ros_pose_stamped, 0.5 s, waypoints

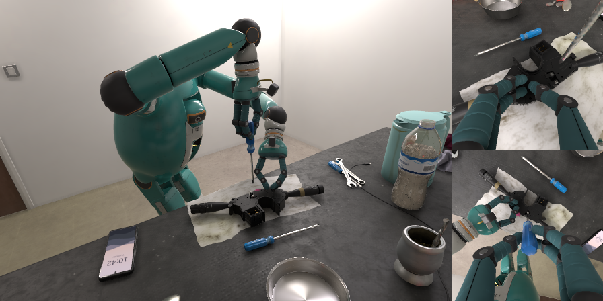R 447 -348 245, 1 0 -100, -36 -93 0, 10, tips 0 -14 145, 12 14 146, -12 11 146. L 495 -313 57, 1 -72 -69, -100 -1 0, 2, tips 0 10 145, 12 -9 146, -12 -8 146. Camera 582 -973 493, -28 86 -42, 96 28 -8
right_pose: {position: {x: 0.4474, y: -0.3478, z: 0.2448}, orientation: {x: 0.983, y: -0.182, z: 0.004, w: 0.001}}
right_gripper: {position: 0.0100}
right_thumb: {thumb_x: 0.0000, thumb_y: -0.0142, thumb_z: 0.1448}
right_index: {index_x: 0.0115, index_y: 0.0143, index_z: 0.1461}
right_middle: {middle_x: -0.0115, middle_y: 0.0114, middle_z: 0.1459}
left_pose: {position: {x: 0.4948, y: -0.3130, z: 0.0574}, orientation: {x: 0.653, y: -0.648, z: 0.280, w: 0.275}}
left_gripper: {position: 0.0016}
left_thumb: {thumb_x: 0.0000, thumb_y: 0.0102, thumb_z: 0.1454}
left_index: {index_x: 0.0115, index_y: -0.0090, index_z: 0.1462}
left_middle: {middle_x: -0.0115, middle_y: -0.0081, middle_z: 0.1461}

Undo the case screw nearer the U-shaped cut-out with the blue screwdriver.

right_pose: {position: {x: 0.4483, y: -0.3524, z: 0.2199}, orientation: {x: 0.983, y: -0.181, z: 0.004, w: 0.000}}
right_gripper: {position: 0.0000}
right_thumb: {thumb_x: 0.0000, thumb_y: 0.0088, thumb_z: 0.1334}
right_index: {index_x: 0.0115, index_y: -0.0061, index_z: 0.1362}
right_middle: {middle_x: -0.0115, middle_y: -0.0054, middle_z: 0.1378}
left_pose: {position: {x: 0.4941, y: -0.3127, z: 0.0515}, orientation: {x: 0.655, y: -0.649, z: 0.275, w: 0.274}}
left_gripper: {position: 0.0041}
left_thumb: {thumb_x: 0.0000, thumb_y: 0.0104, thumb_z: 0.1455}
left_index: {index_x: 0.0115, index_y: -0.0094, index_z: 0.1463}
left_middle: {middle_x: -0.0115, middle_y: -0.0127, middle_z: 0.1491}
